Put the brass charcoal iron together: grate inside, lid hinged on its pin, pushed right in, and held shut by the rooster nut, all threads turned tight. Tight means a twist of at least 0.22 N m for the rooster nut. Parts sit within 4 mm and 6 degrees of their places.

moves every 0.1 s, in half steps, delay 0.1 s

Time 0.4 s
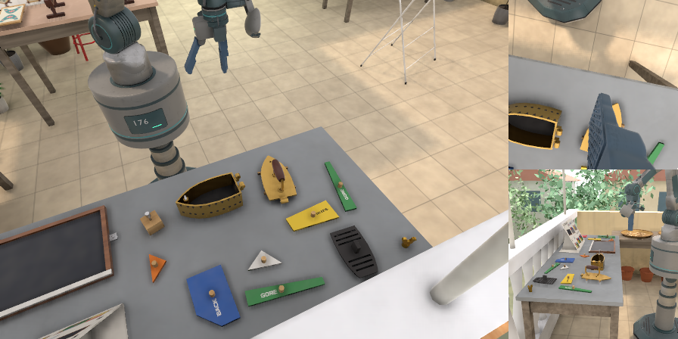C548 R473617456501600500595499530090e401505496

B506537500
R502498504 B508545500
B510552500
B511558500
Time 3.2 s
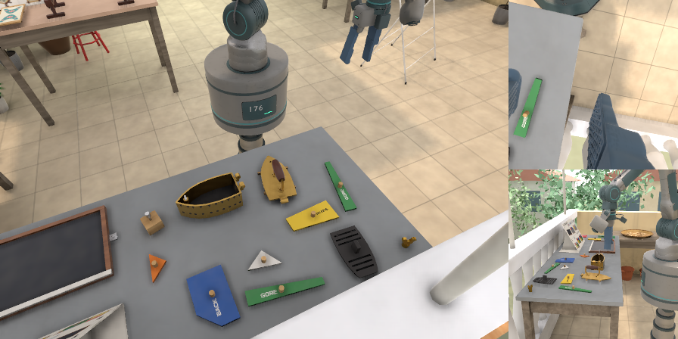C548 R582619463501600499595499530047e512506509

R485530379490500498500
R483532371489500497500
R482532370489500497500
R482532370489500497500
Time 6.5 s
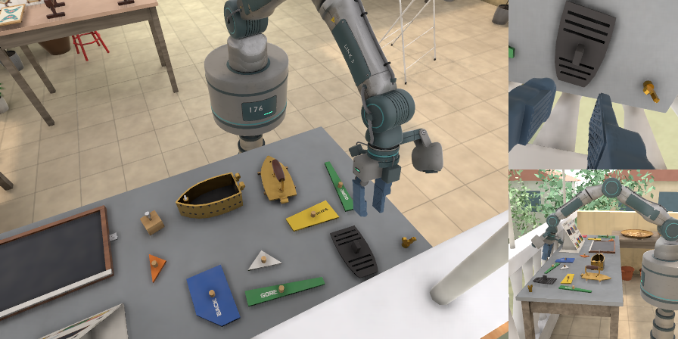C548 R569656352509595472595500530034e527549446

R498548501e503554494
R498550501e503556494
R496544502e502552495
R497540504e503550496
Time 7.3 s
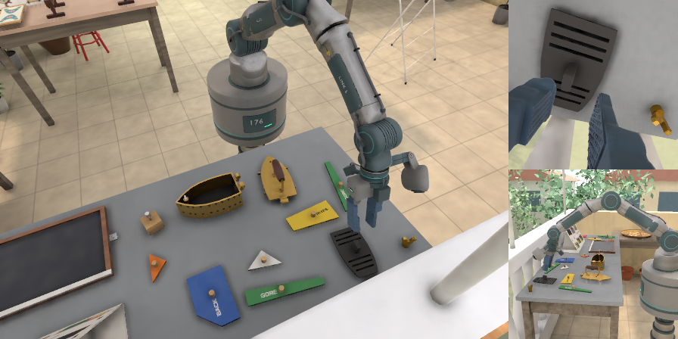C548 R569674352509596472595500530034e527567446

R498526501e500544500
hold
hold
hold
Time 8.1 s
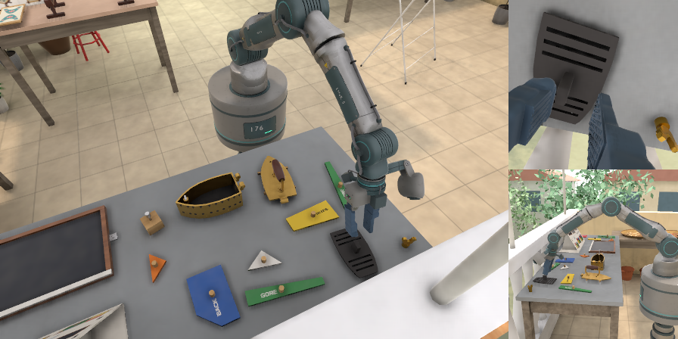C548 R569680352509595472595500530034e527573446

R476496481500504500500
R480510483
R488528486
R494540485
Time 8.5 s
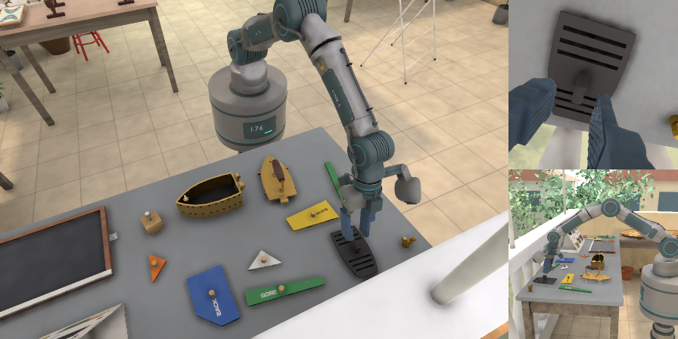C548 R565680348508596472596500528034e525575444

R498548488
R500544487
R499534489
R499522494
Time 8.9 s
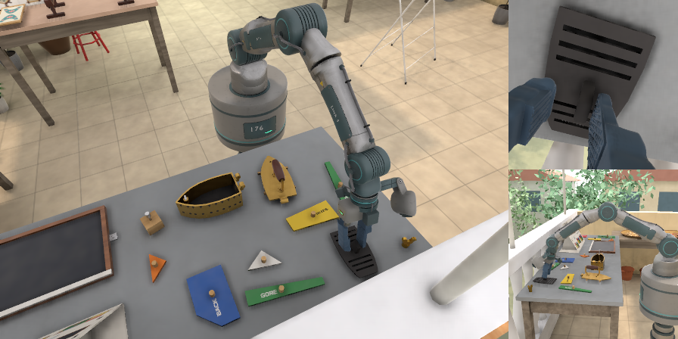C548 R564690345508596472596500528034e526582440

R498510496
hold
hold
R497498504500500500466
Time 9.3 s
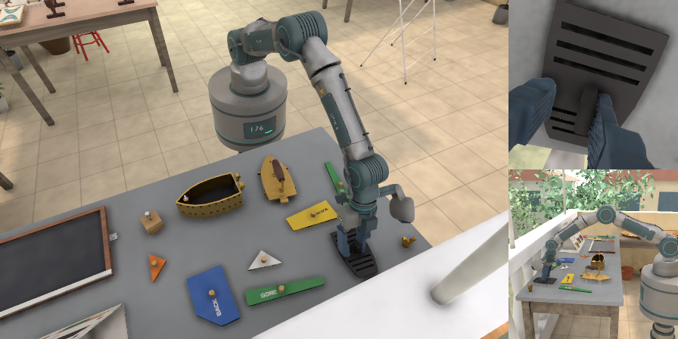C548 R564693344508596472596500528034e527585439

hold
R499496503
hold
hold
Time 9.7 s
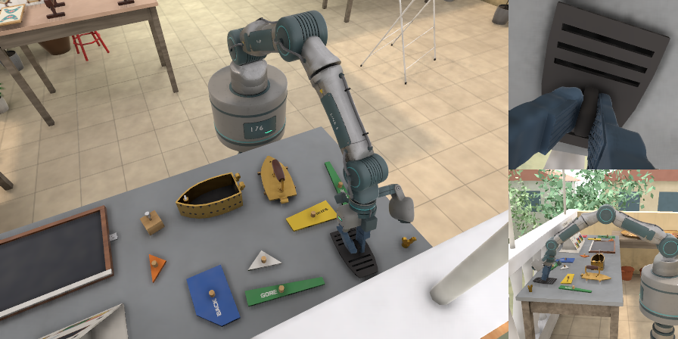C548 R564693344508596472596500528011e527585439

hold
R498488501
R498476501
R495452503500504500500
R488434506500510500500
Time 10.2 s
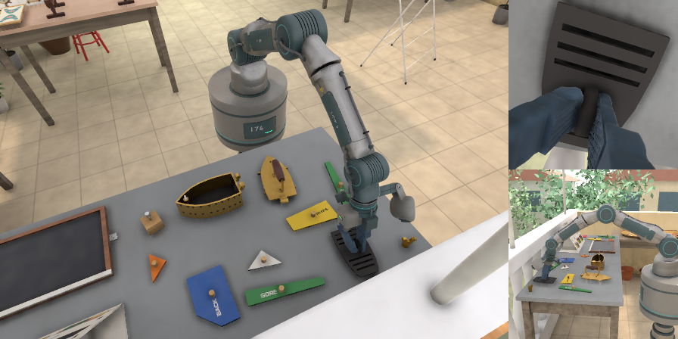C548 R564691344508596472596500528011e526584439

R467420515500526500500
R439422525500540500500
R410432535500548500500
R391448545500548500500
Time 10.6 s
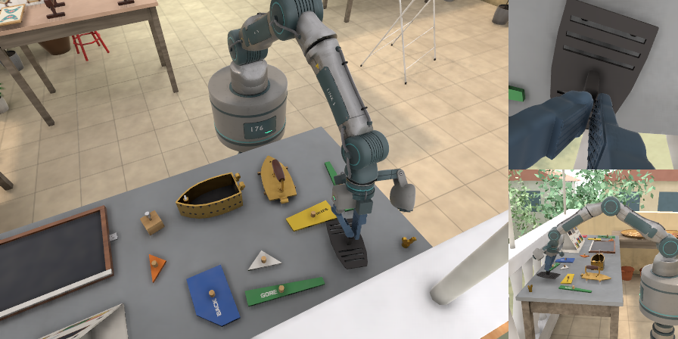C548 R556676347503595470600500508000e523573444

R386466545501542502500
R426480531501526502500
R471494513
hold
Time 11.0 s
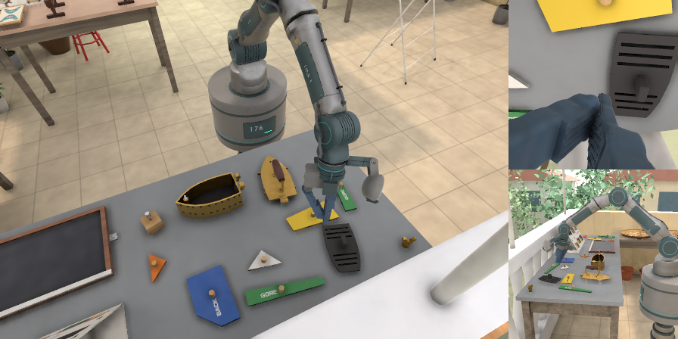C548 R538670355496595470599499483000e515561452

R501498502500500500534
R504496503499498498500
R512498501500496500500
R532508497500488500500
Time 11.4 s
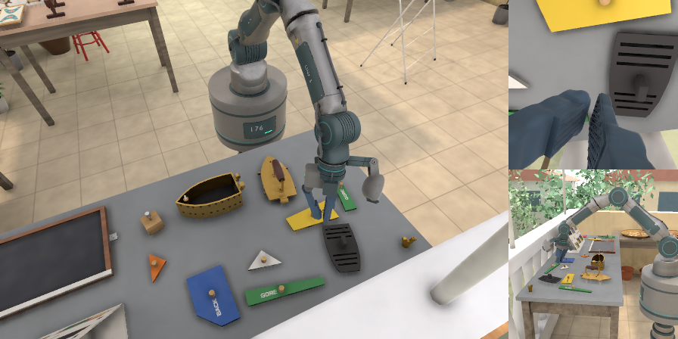C548 R538670354496595470599499484016e515560452

R555514494500480500500
R566520493500476500500
R567522490500474500500
R555526494500478500500
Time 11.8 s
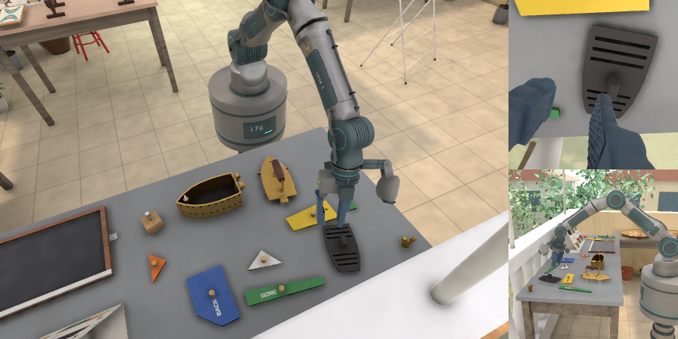C548 R550673353500596471600500497034e519564450

R538524496499486498500
R522516500499492498500
R509508500
hold
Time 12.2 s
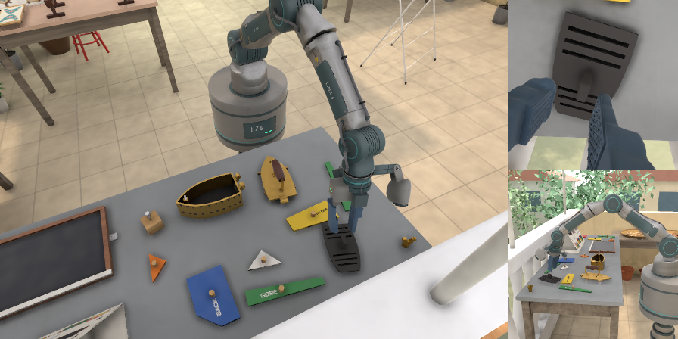C548 R557678351503596471600500507034e523570447

R498498501
hold
hold
R499508498
R497520495
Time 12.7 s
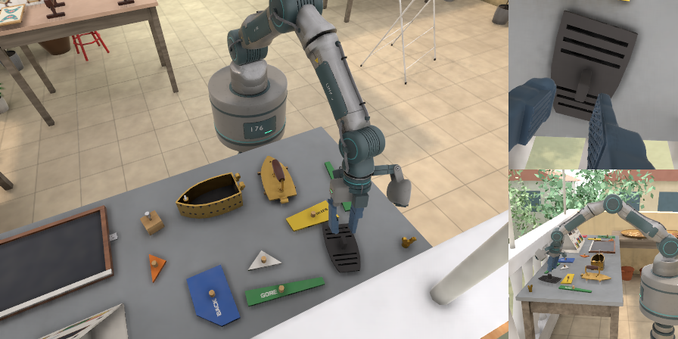C548 R557678351503596471600499507034e523570447

R495534491498498501500
R494540489
R496542488
R496540488
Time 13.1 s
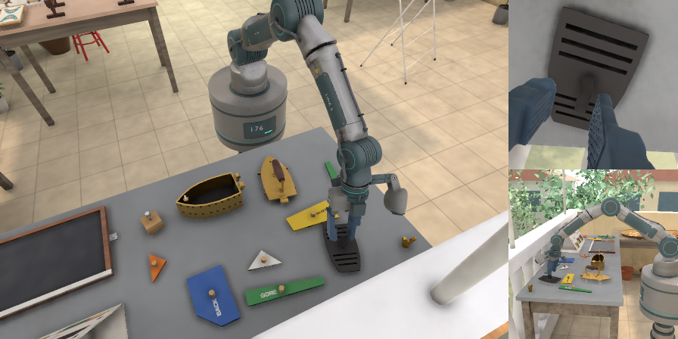C548 R557686349503595470600500508034e524574444

R497532490
R497522495
R496510497
hold
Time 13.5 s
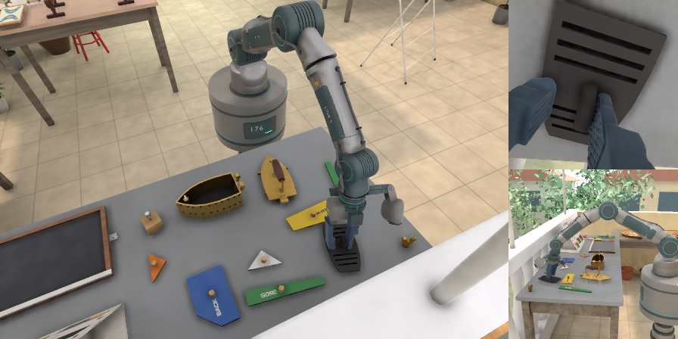C548 R556693347503595470600500508034e524579441

hold
R501496502500502500466
hold
hold
hold
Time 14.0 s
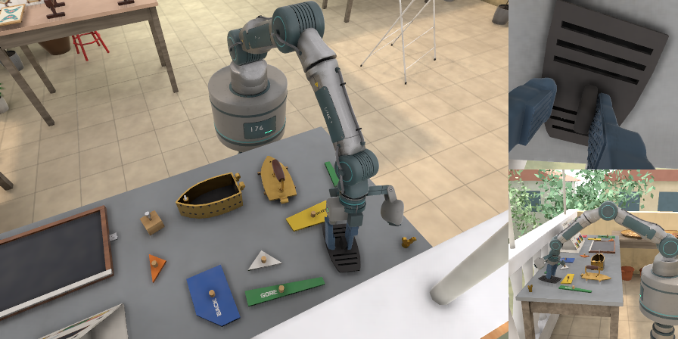C548 R556693347502595470600500507028e524580441

hold
hold
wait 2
R499488503
R499476503
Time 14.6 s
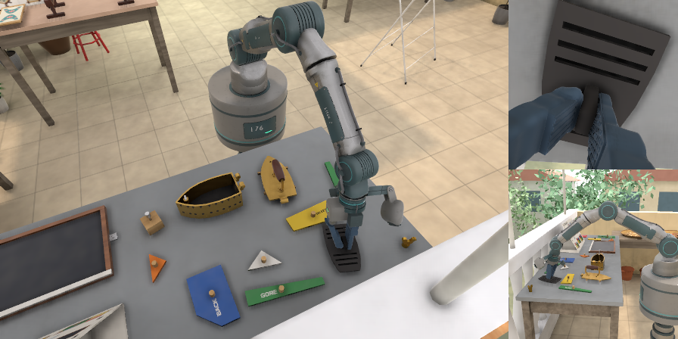C548 R556693347503595470600500507011e524580441

R495450503500502500500
R486430507500510500500
R461416516500526500500
R433420528500538500500
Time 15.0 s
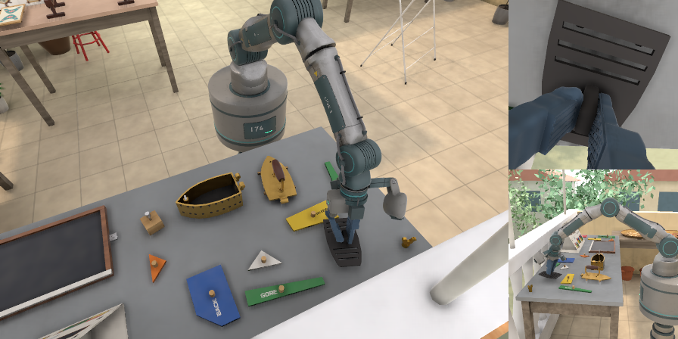C548 R555683347501595470600499502011e523575443

R403432539500544500500
R385446548500544500500
R376456553501542502500
R374464552501540502500
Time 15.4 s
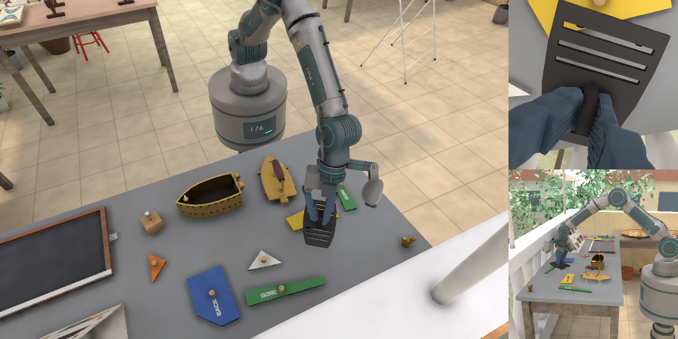C548 R535671356493595470596499472011e515561451

R372470553501538502500
R372474553501536502500
R371476555501534502500
R371478555501534502500
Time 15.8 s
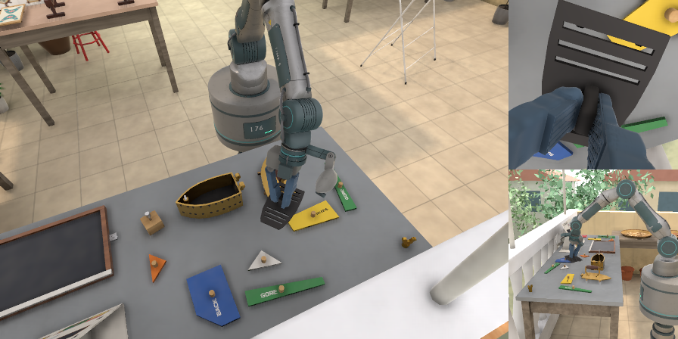C548 R509665366485595474586499448011e504551459

R371482555501536502500
R373488555503538501500
R375496554503540501500
R381502553501542502500
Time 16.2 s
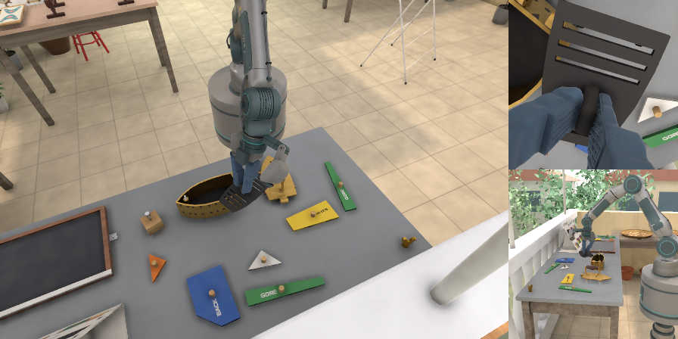C548 R483663378480596479570499428011e494544466

R396514547501542502500
R415522540501540502500
R440530529501532502500
R462528518501524502500
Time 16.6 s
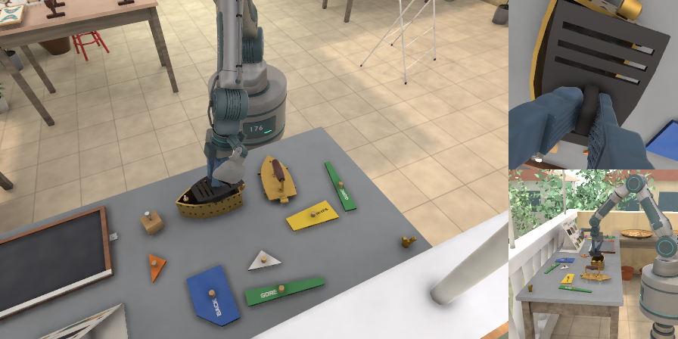C548 R463667386475596486546499411011e486543468

R481520512501516502500
R492510506
R498500505
R500496504500502500500
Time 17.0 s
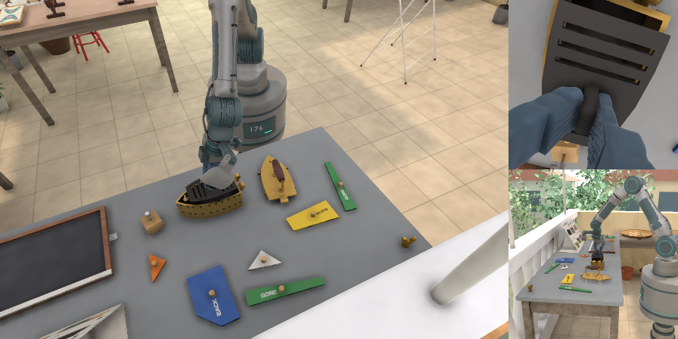C548 R459671388473596489538500407011e484545465

hold
hold
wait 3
R504496503
hold
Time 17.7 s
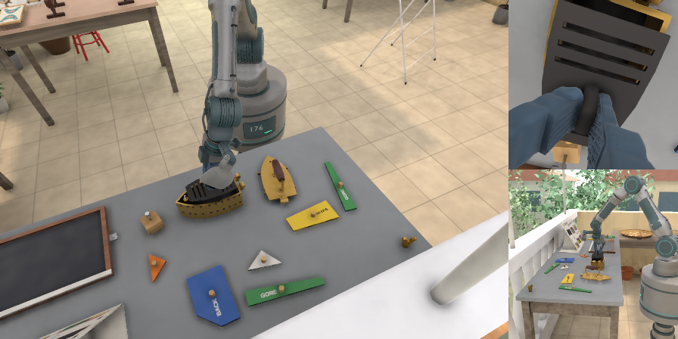C548 R459671388473596489537500407011e484545465

hold
R501494502
hold
R502496504
R503502505
R504504507
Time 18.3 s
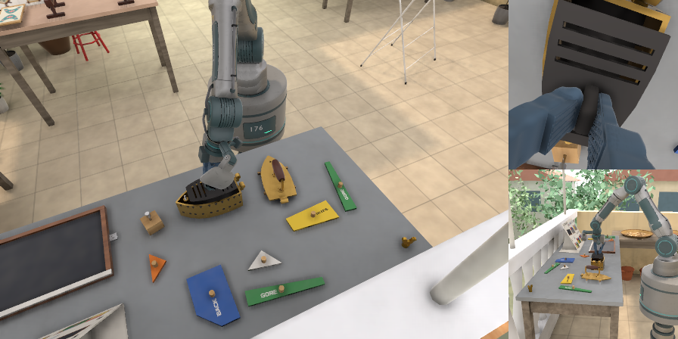C548 R459672388473596489537500407011e484545465

R504506507
R504506507
R505508504
R503506501
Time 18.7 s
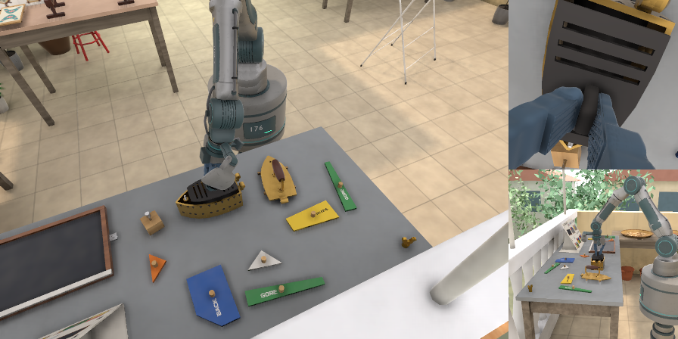C548 R460674389473596489537500407011e484546464

R501506502
R499506503
R500506504
R501506502
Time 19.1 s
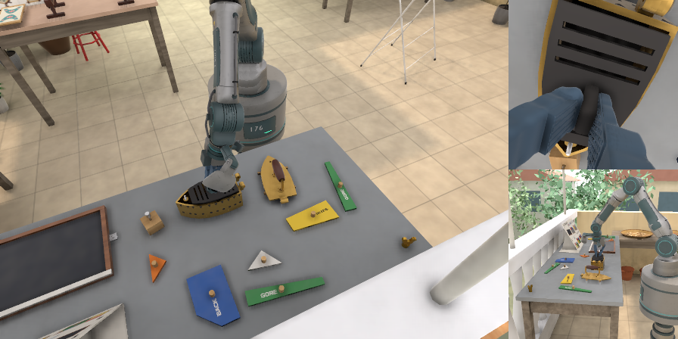C548 R460676389473596489537500407011e484547463

R503506501
R503508501
R502508504
R502508504
